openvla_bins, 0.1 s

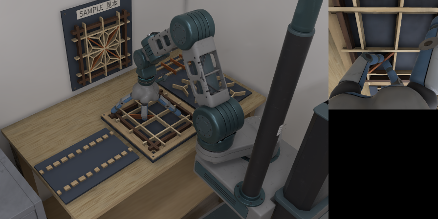R -75 21 1415, -6 77 64, -3 64 -77, 0, tips 0 -10 157, 129 0 133, 0 9 157, -121 0 140. Base. Camera 1759, 5 -77 -64

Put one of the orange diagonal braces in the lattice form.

128 128 128 128 128 128 0 128 128 128 128 128 128 128 127 127 128 128 128 128 128 128
